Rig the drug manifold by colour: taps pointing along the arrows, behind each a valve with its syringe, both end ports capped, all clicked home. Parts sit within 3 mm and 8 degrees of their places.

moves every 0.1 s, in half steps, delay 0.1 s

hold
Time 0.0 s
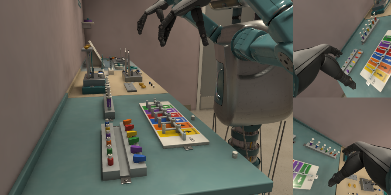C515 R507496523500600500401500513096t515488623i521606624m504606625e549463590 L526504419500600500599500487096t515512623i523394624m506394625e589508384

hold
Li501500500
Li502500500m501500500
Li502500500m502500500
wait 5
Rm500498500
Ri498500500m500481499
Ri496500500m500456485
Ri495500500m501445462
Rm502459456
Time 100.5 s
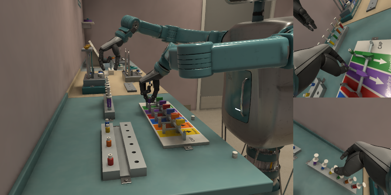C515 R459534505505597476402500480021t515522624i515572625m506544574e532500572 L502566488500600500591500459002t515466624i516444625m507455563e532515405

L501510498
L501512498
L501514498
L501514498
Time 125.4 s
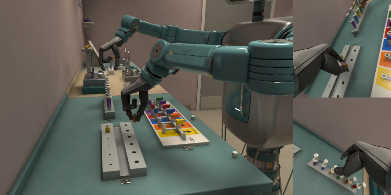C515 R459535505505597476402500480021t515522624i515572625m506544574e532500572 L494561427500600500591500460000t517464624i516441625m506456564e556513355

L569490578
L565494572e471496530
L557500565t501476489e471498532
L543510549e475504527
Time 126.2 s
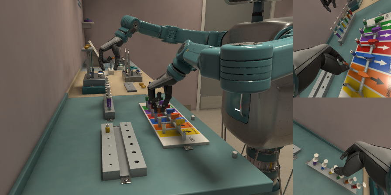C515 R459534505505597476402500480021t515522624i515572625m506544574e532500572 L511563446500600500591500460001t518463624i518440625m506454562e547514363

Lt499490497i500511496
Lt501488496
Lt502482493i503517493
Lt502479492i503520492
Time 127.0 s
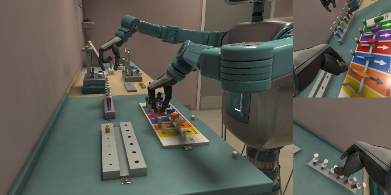C515 R459534505505597476402500480021t515522624i515572625m506544574e532500572 L511563446500600500591500459001t516463624i516441625m506454562e548514363

Li504524489
Lt503476490i505525489
Lt503475489i505526488
L501502498t503473488i505527487
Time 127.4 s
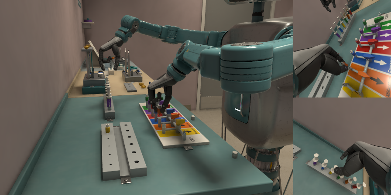C515 R459534505505597476402500480021t515522624i515572625m506544574e532500572 L511563446500600500591500459001t516463624i516441625m506454562e548514363

L503506497
L503510497t503472487i505528486
L503512499t503471487i505529486
L500514500t503471486i505530485
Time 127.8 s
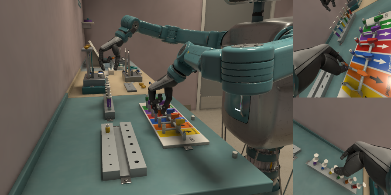C515 R459534505505597476402500480021t515522624i515572625m506544574e532500572 L511564445500600500591500459000t516463624i516441625m506454562e548515363

L500514500t503470486
L500510500t504469485i506531484
Lt504467483i506533482
Lt505464480i508536479
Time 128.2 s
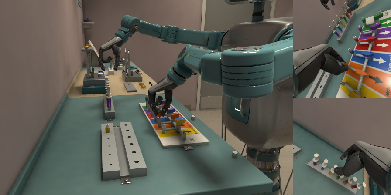C515 R459534505505597476402500480021t515522624i515572625m506544574e532500572 L511566445500600500591500459000t516463624i516441625m506454562e548516363

Lt505463480
Li508537478
L500506500t505464480
L501510498
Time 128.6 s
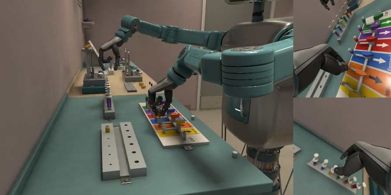C515 R459534505505597476402500480021t515522624i515572625m506544574e532500572 L511566445500600500591500460000t516463624i516441625m506454562e548516363

L503512499
L503514499
hold
hold
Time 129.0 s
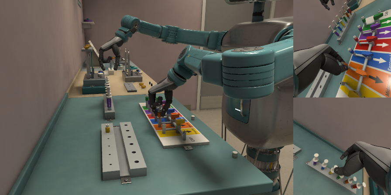C515 R459534505505597476402500480021t515522624i515572625m506544574e532500572 L511566445499600500591501459000t516462624i516441625m506454562e548517363

L503518499t505462477i509539475
L503522497t505460475i509541473
L503524497t506459475
L503526497i510542472
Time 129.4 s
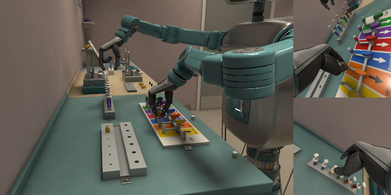C515 R460534505505597476402500480021t515522624i515572625m506544574e532500572 L511567445499600500591501459000t516461623i516440625m506454562e549517362

L503528497
L503524497
hold
hold
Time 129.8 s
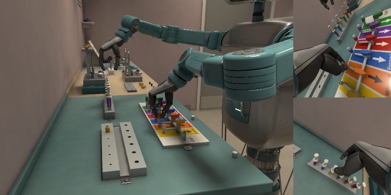C515 R460534505505597476402500480021t515522624i515572625m506544574e532500572 L512568445498600501591502459000t516462623i516440625m506454562e549518362

L501518496t502477490i504524490
L501514498t500499500i500501500
L502510501t500501500i499499500
L501506503t499501500i498498500
L500500500t500502499i499499499
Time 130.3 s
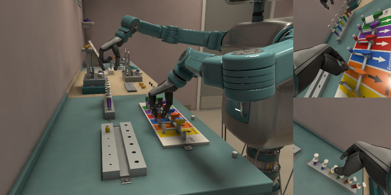C515 R459535505505597476402500480021t515522624i515572625m506544574e532500572 L512568445500600500591500459002t516464624i516438626m506454562e548518363

L500492500t500502499i499498499
L500478500t500510500i500492500m500501504
L498464499i500492500m500500505
L493458497t499508501i500496500m500501504
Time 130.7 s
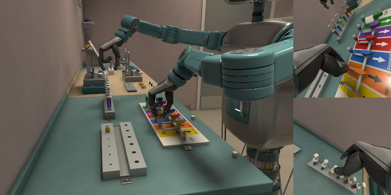C515 R459534505505597476402500480021t515522624i515572625m506544574e532500572 L512565445500600500591500459010t516469623i515433625m506455564e548516363

L479458492i500501500m500501508e501470496
L456472481e504476495
L430486471m500500502e505488493
L411502464m500500502e501500498
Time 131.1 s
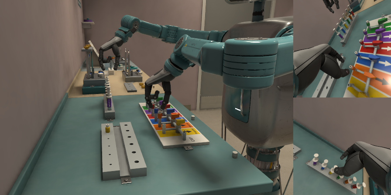C515 R459534505505597476402500480021t515522624i515572625m506544574e532500572 L505558442500600500591500459016t515475624i515431625m506456572e549511362

L400510460e497504503
L398514459e492506510
L400514460e487506517
L404516461m500500501e483508523
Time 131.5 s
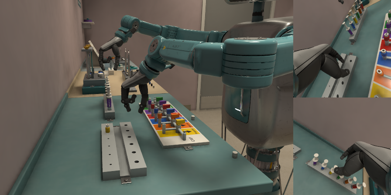C515 R459534505505597476402500480021t515522624i515572625m506544574e532500572 L484560434501600500591499459016t515475624i515432625m507457574e547512364

L415522465e482512525
L440534477e488518521
L468542488e492520514
L487544495
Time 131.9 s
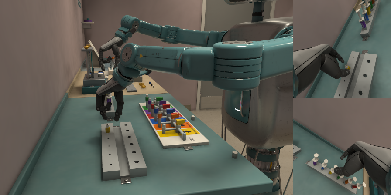C515 R459534505505597476402500480021t515522624i515572625m506544574e532500572 L469565428501600500591499459016t515475624i515432625m507457574e544515368

L496542499
L500528500
hold
hold
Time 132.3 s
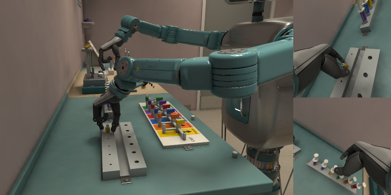C515 R459534505505597476402500480021t515522624i515572625m506544574e532500572 L468573427500600500591500459016t515475624i515432625m507457574e544518369

hold
Lt500496500i500504500
hold
Li500504500
Lt500497500i500504500
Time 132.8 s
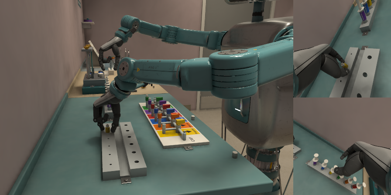C515 R459534505505597476402500480021t515522624i515572625m506544574e532500572 L468572427500600500591500459011t515472624i516435625m507457574e544518369

Lt500497500i500504500
Li500504500
Lt500497500i500504500
Lt500497500i500504500
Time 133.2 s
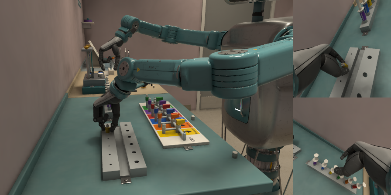C515 R459534505505597476402500480021t515522624i515572625m506544574e532500572 L468572427500600500591500459006t515469624i516439625m507457574e544518369

Lt500497500i501505500
Lt500501500i500501500
Lt501492498i502509497m500500499
Lt502482494i503518492m500500497
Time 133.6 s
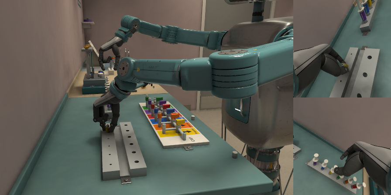C515 R459534505505597476402500480021t515522624i515572625m506544574e532500572 L468572427500600500591500459004t515468624i516442626m507457574e544518369

Lt503475490i505524489
Lm500500497
L500492500t502476490m500500497
L500476500m500500497
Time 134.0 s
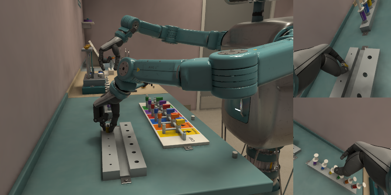C515 R459534505505597476402500480021t515522624i515572625m506544574e532500572 L468572427500600500591500459001t516466624i516443625m507456571e544518369

L510464502i505524489m500500497
L527462502t503477491m500500497
L550466504
L575472505m500500497
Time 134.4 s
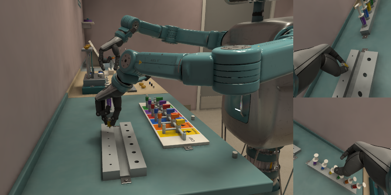C515 R459534505505597476402500480021t515522624i515572625m506544574e532500572 L472565428500600500591500459001t515466624i516443625m507456567e546515365

L593478508e534486457
L602484509m500500497e535486458
L603488510e536490462
L603488510e534494466
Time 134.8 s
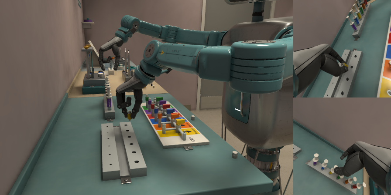C515 R459535505505597476402500480021t515522624i515572625m506544574e532500572 L491561429499600500591501460001t515466624i516443625m507456564e554513356

L597492509501500498500m500499499e530496471
L584500509
L562508506
L537518504
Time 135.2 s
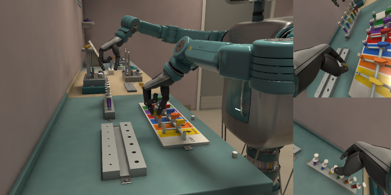C515 R459535505505597476402500480021t515522624i515572625m506544574e532500572 L510560431499600500591501460001t515466624i516443625m507455563e559513352

L516520502
hold
hold
L500500500
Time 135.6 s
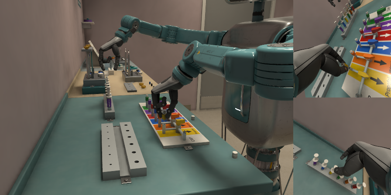C515 R459535505505597476402500480021t515522624i515572625m506544574e532500572 L514563432500600500591500460001t515466624i516443625m507455563e559514351

hold
L500502500
L497506501
L497510501
L500512500
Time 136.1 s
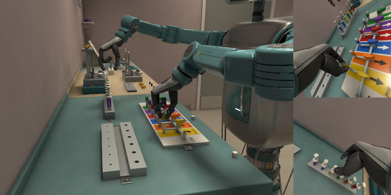C515 R459534505505597476402500480021t515522624i515572625m506544574e532500572 L514564432500600500591500460001t515466624i516443625m507455563e559515352

L500512500
L500512500
L500510500
hold
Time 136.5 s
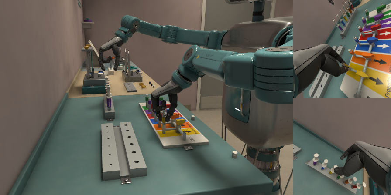C515 R459534505505597476402500480021t515522624i515572625m506544574e532500572 L514566432500600500591500459001t515466624i516443625m507455563e559516352

hold
L500504500
hold
L500506500
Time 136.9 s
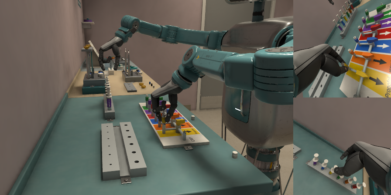C515 R459534505505597476402500480021t515522624i515572625m506544574e532500572 L514566432500600500591500459001t515466624i516443625m507455563e559516352

L501508498
L501510498
L503512499
L503512499t504476490i504523489
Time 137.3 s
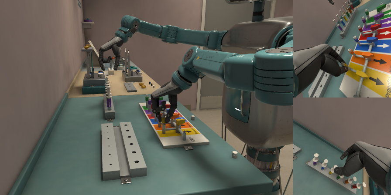C515 R459534505505597476402500480021t515522624i515572625m506544574e532500572 L514567432500600500591501459001t515466624i516443625m507455563e559516352

hold
hold
L503514497t506472488i504527486
L504518495t507468485i504532482
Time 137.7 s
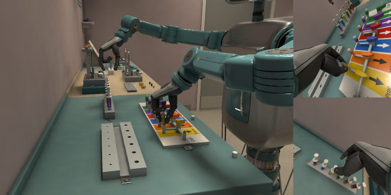C515 R459534505505597476402500480021t515522624i515572625m506544574e532500572 L514567432499600500591501459001t513465623i518444625m507455563e560517351

L504520495t508467484
L504520495i506532482
L505522493
L505522493t505467484i506533481
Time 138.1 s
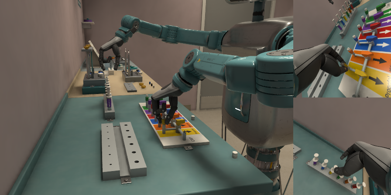C515 R460534505505597476402500480021t515522624i515572625m506544574e532500572 L514568432499600501591502459001t514465623i517444625m507455563e560517351

hold
hold
R496506499 L504518495t503482494i503518493
R493516497 L501512496t501500500i500501500
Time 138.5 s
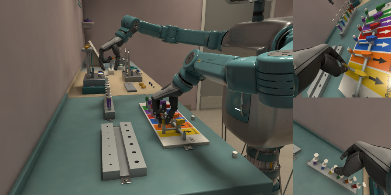C515 R459535505505597476402500480021t515522624i515572625m506544574e532500572 L514568431499600501591502459001t513465623i518443625m507455563e560517351

R488536498 L500506500t500501500i499499500
R488556498 L499500502t500502500i498499500
R490570498 L499496502t500502499i499499499
R494572500e501524503 L500492500t500502500i499498500
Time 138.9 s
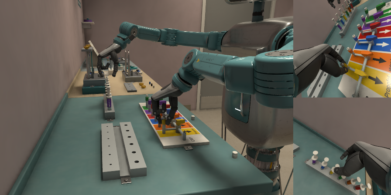C515 R457545504505597476402500480021t515522624i515572625m506544574e531505571 L514568432500600500591500460005t513468624i517441625m507455563e560517352

R497558501 L500478500t501508500i499491499m500502503e498482499
R499540502 L503462499500502500500t502507501i499491500m500503505
R500522500 L509454493500510500500t501505501m500500505
L520454486500520500500t501501501m499500506
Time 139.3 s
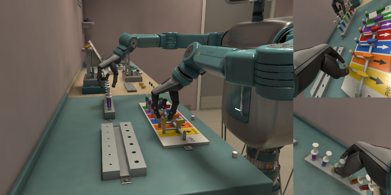C515 R457555504505597476402500480021t515522624i515572625m506544574e531508571 L515561431500600500590500457015t515475624i516432625m507457567e560513350

L533466476500530500500m499499506
L544478468500536500500
L548490465500540500500
L544496468500540500500m500500502
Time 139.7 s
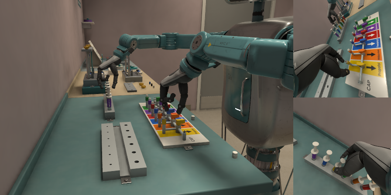C515 R457555504505597476402500480021t515522624i515572625m506544574e531508571 L523556425500600500577500436016t515475625i516431625m506457573e572510343

L541498471500540500500
L541500471500540500500
L539500470500540500500
L539500472498540499500
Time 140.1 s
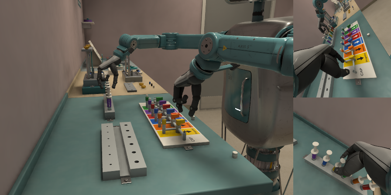C515 R457555504505597476402500480021t515522624i515572625m506544574e531508571 L532555419499600500555501416016t515475625i516431625m506457574e584509338

L539500472498540499500
L539500472501540498500
L539500472501538498500
L539500472500540500500
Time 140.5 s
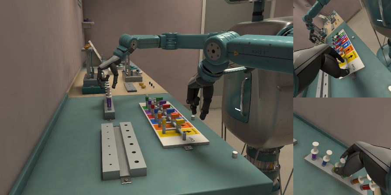C515 R457555504505597476402500480021t515522624i515572625m506544574e531508571 L540555413500600501529501404016t515475625i516431625m506457574e592509336

L539500472498540499500
L539500470498540499500
L542498469500540500500
L544498470500540500500
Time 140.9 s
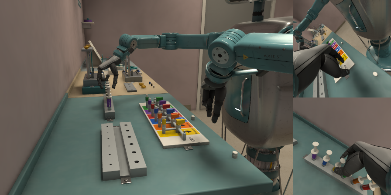C515 R457555504505597476402500480021t515522624i515572625m506544574e531508571 L549555406500600501500501400016t515475625i516431625m506457574e599509335

L547500467498540499500
L550500465498538499500
L547500467500532500500
L539500472500524500500
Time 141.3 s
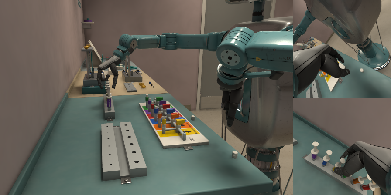C515 R457555504505597476402500480021t515522624i515572625m506544574e531508571 L559555399499600501473500404016t515475625i516431625m506457574e606508334

L522500483498514499500
hold
L500500500
hold
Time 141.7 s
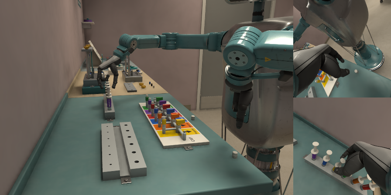C515 R457555504505597476402500480021t515522624i515572625m506544574e531508571 L562555397500600500467500405016t515475625i516431625m506457574e608508334

hold
R501508503500502500500
R500518504
R501532503
R502540501
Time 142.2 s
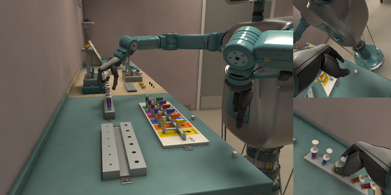C515 R457558505505597476402500481021t515522624i515572625m506544574e532510571 L562555397500600500468500405016t515475625i516431625m506457574e608508334

R500528500
R500510500
hold
hold
Rt500504500i500497500
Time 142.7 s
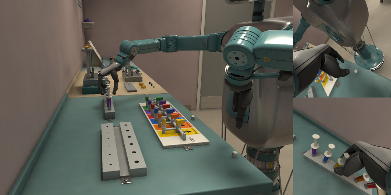C515 R457562505505597476402500481021t515522624i515572625m506544574e532511571 L562555397500600500468500405016t515475625i516431625m506457574e608508334

Rt500506500i500495500
hold
Rt500505500i500495500
Rt500504500i500495500
Rt500504500i500495500
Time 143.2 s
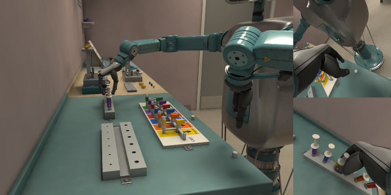C515 R457562505505597476402500481012t516528625i515567626m506544574e532511571 L562555397500600500468500405016t515475625i516431625m506457574e608508334

Rt500504500i500495500
Rt499504500i500495500
Rt499504500i500495500
Rt500501499i500498499
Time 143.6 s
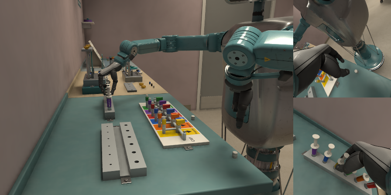C515 R457562505505597476402500481006t515532625i515562626m506544574e532511571 L562555397500600500468500405016t515475625i516431625m506457574e608508334

Rt501511496i502489496m500500498
Rt503521492i504480492m500500497
Rt503527489i505475489
Rt503525490i504475489m500500497
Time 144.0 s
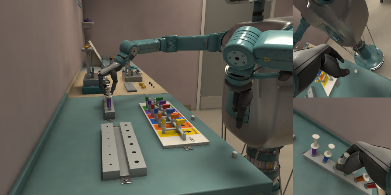C515 R457562505505597476402500481002t515535624i516560625m506544572e532511571 L562555397500600500468500405016t515475625i516431625m506457574e608508334

R500498500t502518494i503481493m500500497
R500484500t502510497i502489496m500500497
R500464500m500500497
R500440500m500500497
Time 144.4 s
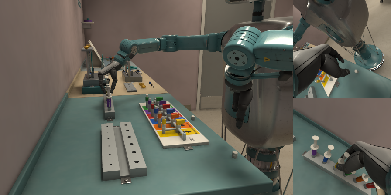C515 R457558505504597476402500481003t516534624i516560625m506544569e532510571 L562555397500600500468500405016t515475625i516431625m506457574e608508334

R503426499500500500500m500500497
R508430490
R517448479t501510497m500500497e501470498
R534464455
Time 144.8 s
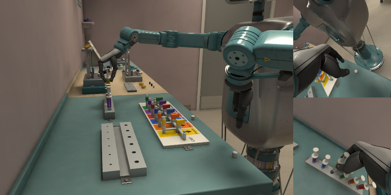C515 R459545503504597476402500481003t516534624i516560625m506544565e532504571 L562555397500600500468500405016t515475625i516431625m506457574e608508334

R551476434
R560486420499500502500m500501498
R564490417
R564492415t501513495i502486495
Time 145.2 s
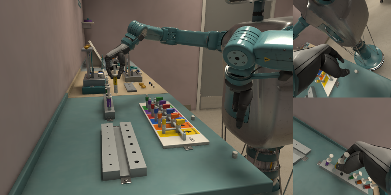C515 R470541487503597476402499482003t516534624i516560625m506545563e529501567 L562555397500600500468500405016t515475625i516431625m506457574e608508334

R564494415498498499500t502516495i503483494e481484461
R564494415t501513496i502486495e480484456
R566494416498500499500t502515495i503483494e480482447
R566492416497500501500t502513496i502486495
